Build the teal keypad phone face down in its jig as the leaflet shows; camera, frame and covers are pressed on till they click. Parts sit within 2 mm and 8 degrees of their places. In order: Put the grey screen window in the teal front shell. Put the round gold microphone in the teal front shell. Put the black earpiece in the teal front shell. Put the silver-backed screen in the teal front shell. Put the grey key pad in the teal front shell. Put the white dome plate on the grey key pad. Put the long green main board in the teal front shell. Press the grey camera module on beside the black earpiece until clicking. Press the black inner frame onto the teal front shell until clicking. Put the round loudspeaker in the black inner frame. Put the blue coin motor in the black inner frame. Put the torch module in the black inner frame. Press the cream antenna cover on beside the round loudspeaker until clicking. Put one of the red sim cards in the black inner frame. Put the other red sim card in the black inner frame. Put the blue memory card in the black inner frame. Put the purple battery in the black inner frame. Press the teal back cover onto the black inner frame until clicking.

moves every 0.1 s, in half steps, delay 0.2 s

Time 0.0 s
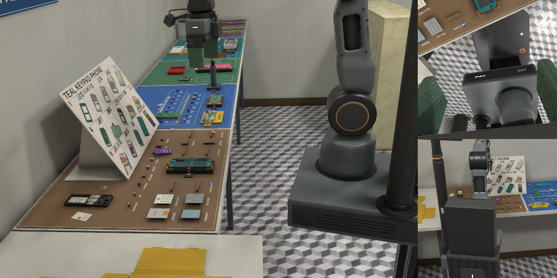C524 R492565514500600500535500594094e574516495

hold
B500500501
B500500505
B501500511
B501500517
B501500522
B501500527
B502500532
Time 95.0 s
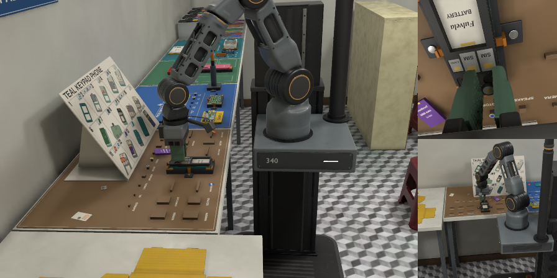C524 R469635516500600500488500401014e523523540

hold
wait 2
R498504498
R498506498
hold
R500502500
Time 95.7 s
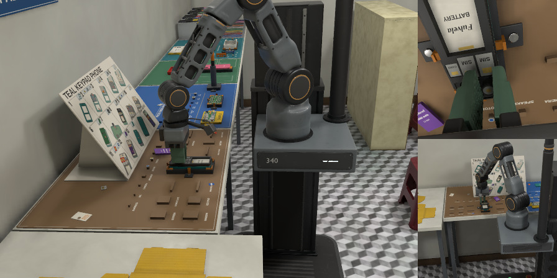C524 R469636515500600500488500401014e522524540

hold
hold
hold
R500500500500506500500
R500500500500510500506
R500500500500508500500
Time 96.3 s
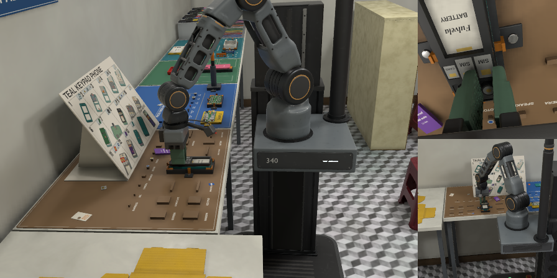C524 R469636515500600500488500401014e521524539

hold
hold
R500498500
R500490500
R500482500
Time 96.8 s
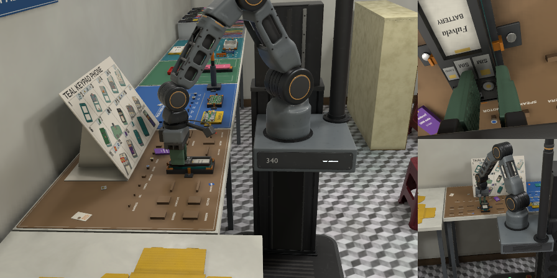C524 R469636515500600500483500401020e521524539

R500484500
hold
hold
hold
hold
B504500500
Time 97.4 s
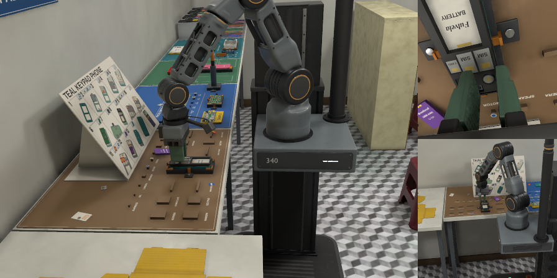C524 R469634515500600500484500401020e523523540

B516500500
B532500500
B546500500
B552500501
B550500501
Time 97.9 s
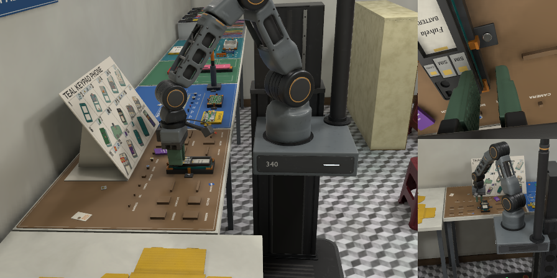C524 R468634507500600499483499401020e522523534

B540500501
B524500500
hold
hold
hold
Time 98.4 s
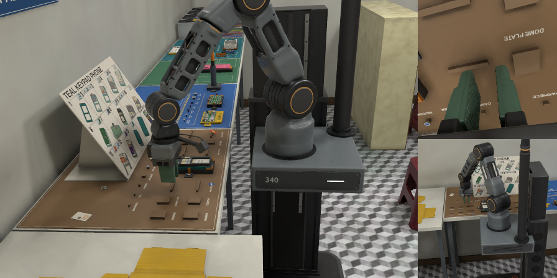C524 R465634486500600500484500401020e519523512

hold
hold
hold
R495492505500508500503
R490484513500520500500
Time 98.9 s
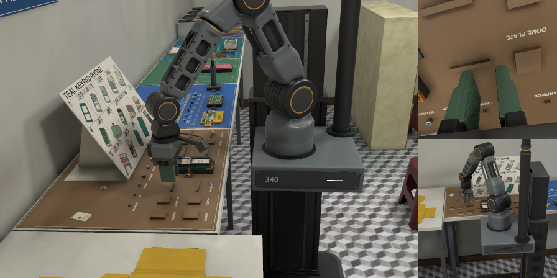C524 R465634487500600500484500401020e519523512

R485484522500550500500
R482492526500576500500
R480496526500592500503
R482498526500598500500
R485498524500600500500
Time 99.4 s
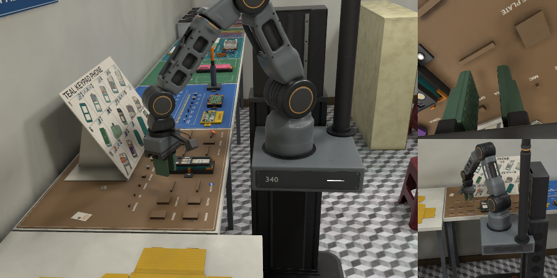C524 R462631492499600500445500416023e519523514

R485500522500600500500
R485500520500600500500
R485500520500600500500
R485498520500600500500
R485500520500600500500
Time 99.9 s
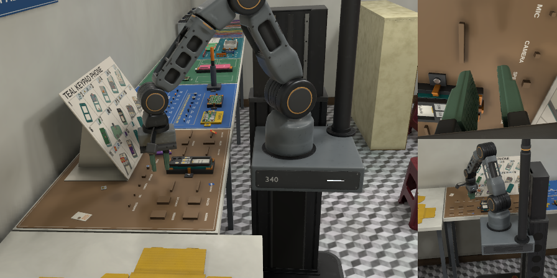C524 R458631498500600500400500491023e517523516

R485500520500600500500
R485500522500598502500
R485500522500600502500
R485500522498600500500
R483500524498600500500
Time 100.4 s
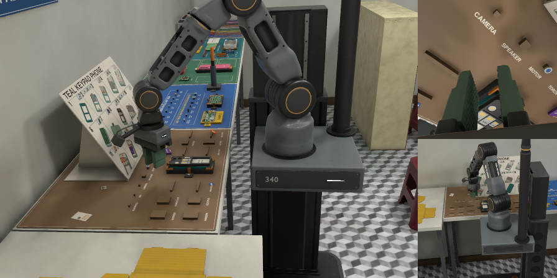C524 R454631503499600501431499572023e515524518

R480500530500596500500
R470502546500578500500
R458506561500554500500
R455518565500528500500
R460528555
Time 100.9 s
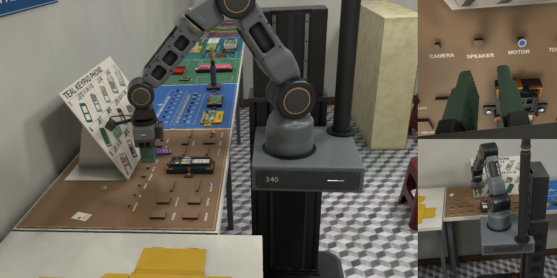C524 R448631512500600500504500600023e512525520

R475534533
R490532513
R500520502
hold
hold
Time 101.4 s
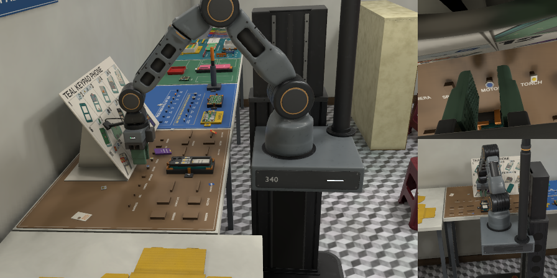C524 R441638522500600500511500599023e503531524

hold
hold
R504510499
R508518497
R506518497
R502512498
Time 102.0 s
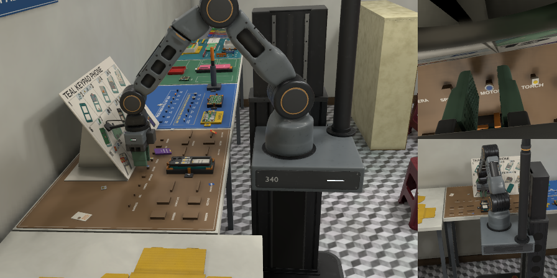C524 R441640522500600500511500599023e503531524

hold
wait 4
R500500500500500500485
hold
hold
hold
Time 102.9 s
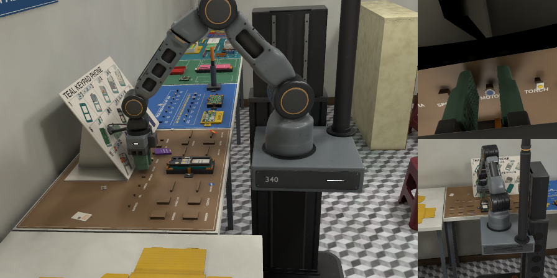C524 R442642521500600500511500599023e502532524

hold
hold
R502488500
R504468501
R528452502
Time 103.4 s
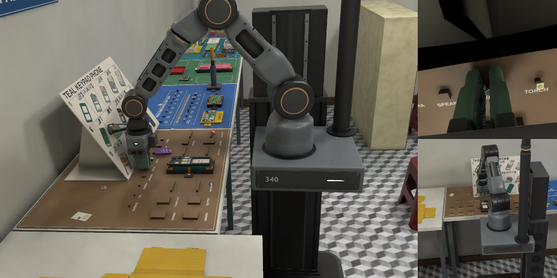C524 R442642521500600500511500599008e502532524

R568452501
R599468501
R601488501
R578508502
R548518500
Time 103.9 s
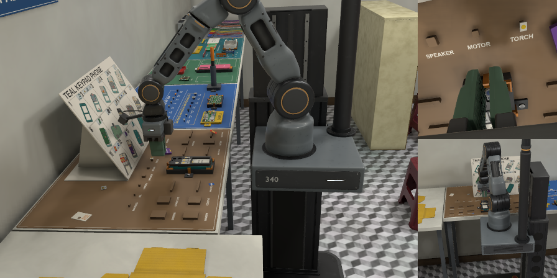C524 R457632522499600500511500599008e515524525

R524518499
hold
hold
hold
hold
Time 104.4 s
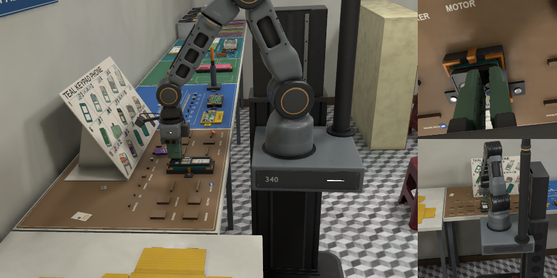C524 R466635522500600500511500599008e521521525

hold
R500506500
R500510500
hold
hold
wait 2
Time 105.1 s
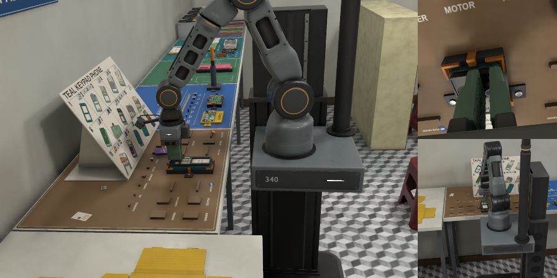C524 R466637522500600500511500599008e520521525

hold
R500500500500496500500
R500500500500492500506
hold
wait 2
R500498500
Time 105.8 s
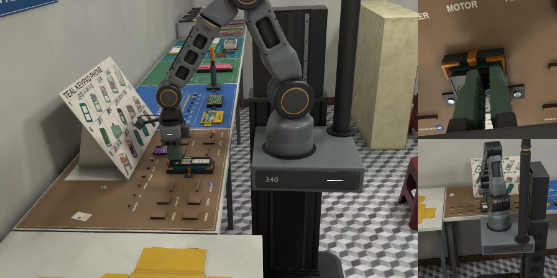C524 R466637522500600500508500600014e520521525

R496490501
R490480501
R492484501
hold
hold
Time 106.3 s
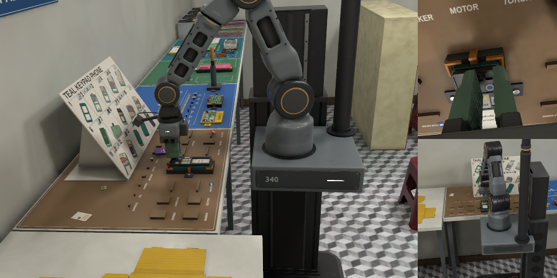C524 R465634522500600500508500600014e521521525

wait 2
R500500498500484500485
R503502496500464500500
R507502495500438500500
R507502495500418500500
R507502495500406500500
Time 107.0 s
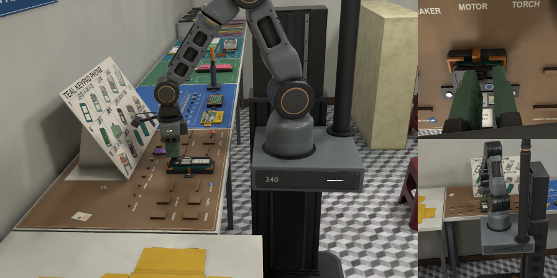C524 R465634522500600500490500600011e521521525

R507502495500400498500
R507502495500400498500
R507502495500402500500
R507502495500414500500
R507502495500428500500
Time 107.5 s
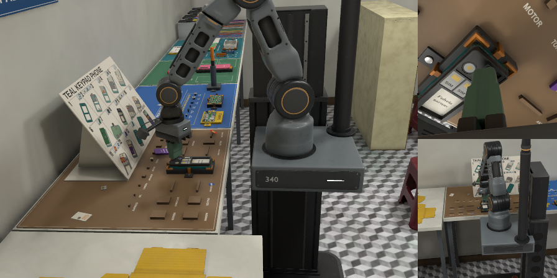C524 R467635520501600500418501558000e522521524

R504506497500450500500
R503508496500470500500
R502506498500486500500
hold
hold
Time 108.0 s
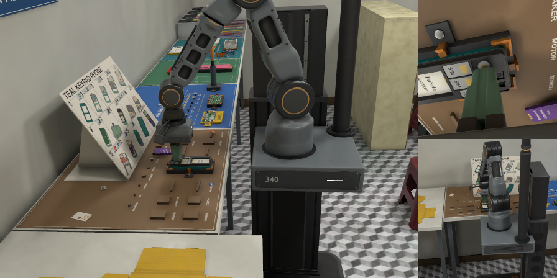C524 R468636519500600500401500512000e522521524

hold
R500502500
R500506500
R500508500
R500508500
R498504500
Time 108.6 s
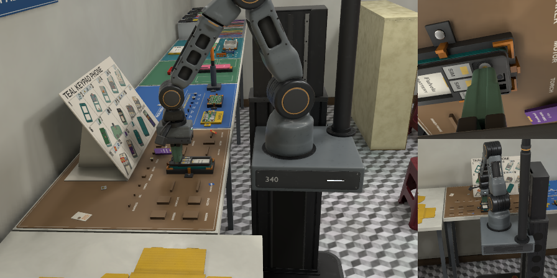C524 R468637519500600500401500512000e521521524

hold
hold
R496504499
hold
hold
R498506500
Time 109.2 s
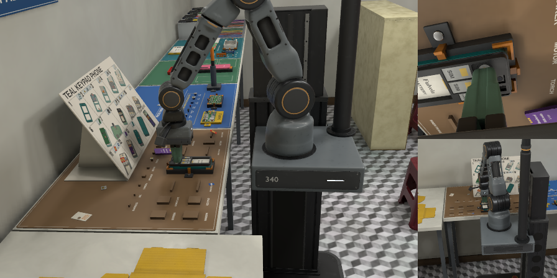C524 R468637519501600500401501512000e520521524

R498508500
hold
R498506498
R499500496
R499492494
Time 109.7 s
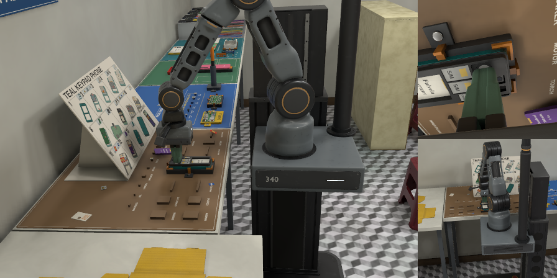C524 R468637519501600500401501512000e520521524

R501486492
R501482494500500500524
R501488496
hold
hold
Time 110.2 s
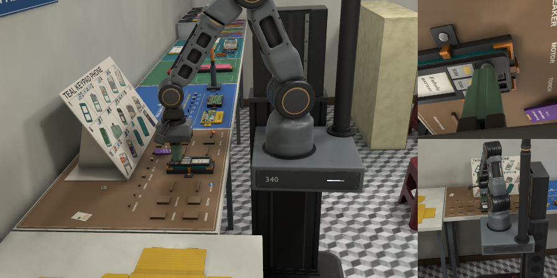C524 R468634518501600500401501512000e522520524

hold
hold
hold
hold
hold
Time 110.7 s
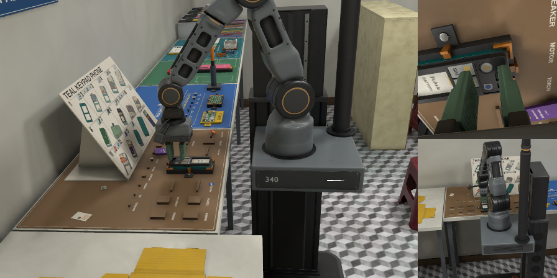C524 R468634518501600500401501512024e523520524

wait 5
R489492509500510500495
R474484517500526500500
R456484528500558500500
R445492535500586500500
R443498537500602502500
R447500535500606502500
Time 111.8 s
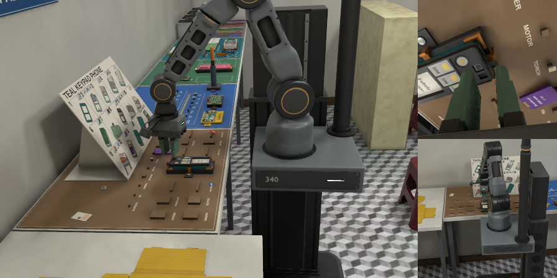C524 R461632522501600500408501540019e521521525

R449502534500608500500
R447506533500606500500
R449514532500596500500
R458522527500580500500
R473528519500554500500
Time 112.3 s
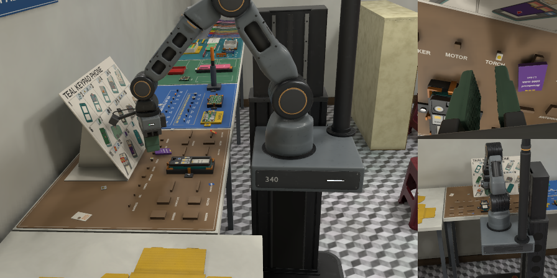C524 R447633531500600500479500598019e511526528

R489530509502528500500
R498520502502510500500
hold
R500500498500500502500
hold
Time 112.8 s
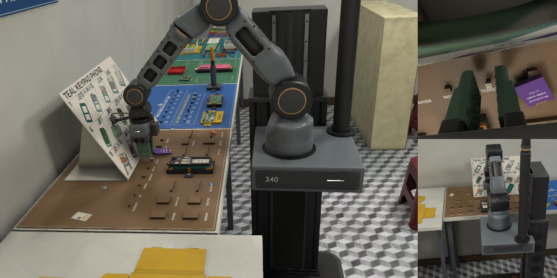C524 R442639534501600500513500599019e504531530

hold
hold
R504512501500498500500
R506522499500496500500
R504522499
R502512498
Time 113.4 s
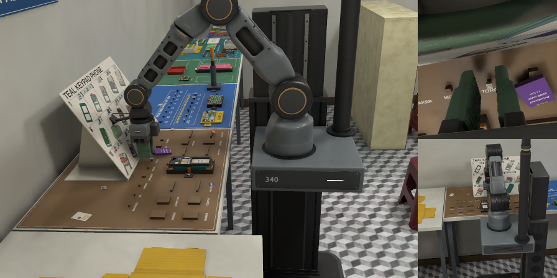C524 R443639534500600500513500599019e504531530

R500504500
hold
hold
R500500500
hold
hold
R500500500500500500488
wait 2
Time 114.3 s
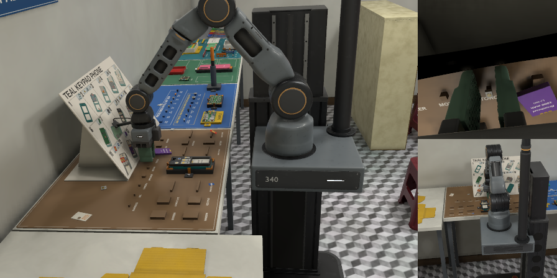C524 R443642534500600500512500599019e502532530

hold
hold
hold
R500488498
R502468498
R522454487
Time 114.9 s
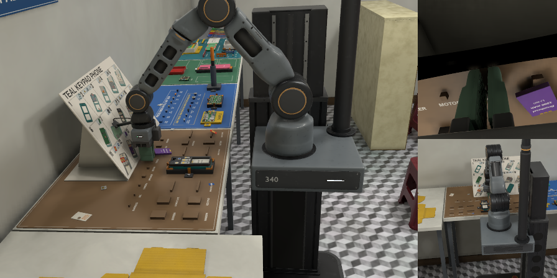C524 R443642534500600500512500599006e502532530

R555452469
R577464454
R581486452
R564506462
R539518477
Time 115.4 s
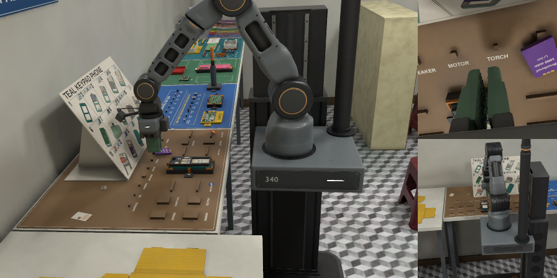C524 R453633528500600500512500599006e514524527

R520518489
hold
hold
hold
hold
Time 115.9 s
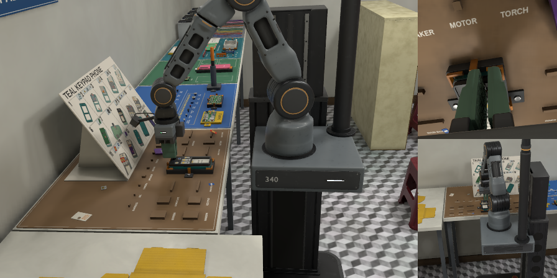C524 R462635523500600500512500599006e519522525

hold
R500504500
R500508500500498500500
R500508500
hold
hold
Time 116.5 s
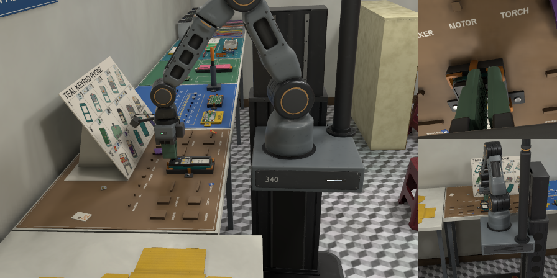C524 R462636523500600500511500599006e518522525

hold
hold
R500498500500506500500
R500500500500510500506
R500500500500508500500
hold
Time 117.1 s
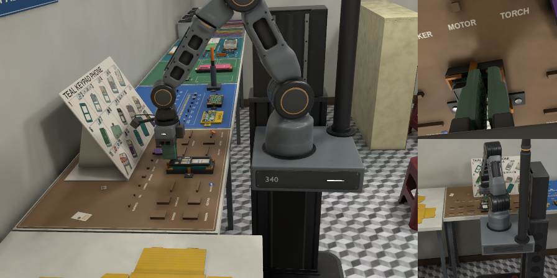C524 R462636523500600500513500599006e518522525

hold
hold
hold
R498498500
R494490499
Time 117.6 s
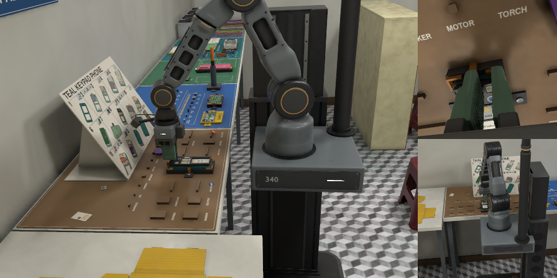C524 R462637523500600500516500599012e517522525

R490480501
R494484501
R498494502
hold
hold
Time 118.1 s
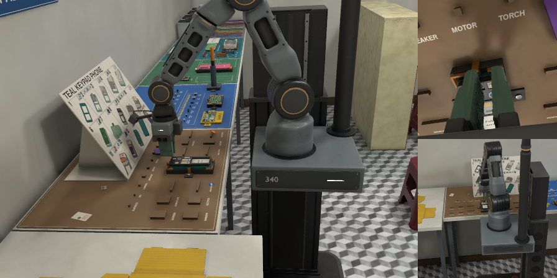C524 R461634523500600500516500599012e519522525

hold
R502500498500484500488
R507502495500462500500
R509502493500436500500
R511500491500414500500
R511500493500400500500
R511500493500396500500
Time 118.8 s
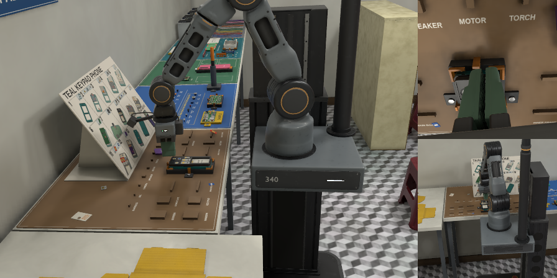C524 R462634522500600500490500600000e519522525

R511500491500396498500
R511500491502398498500
R511502493500408500500
R509502495500422500500
R507504495500446500500
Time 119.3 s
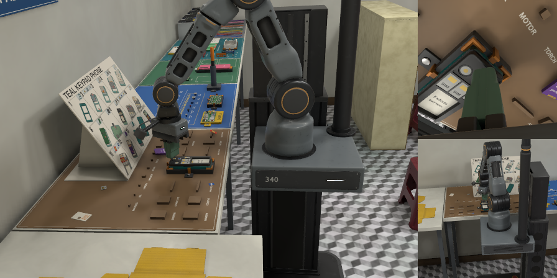C524 R465634520501600500415500553000e521521524

R505506495500466500500
R504506499500484500500
hold
R500500500
hold
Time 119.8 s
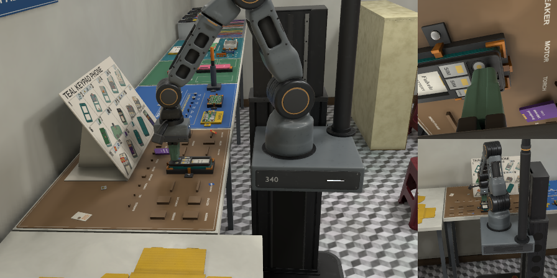C524 R466635519500600500401500511000e521521524

R500502500
R500506500
R500508500
R500508500
R500508500
R500506500
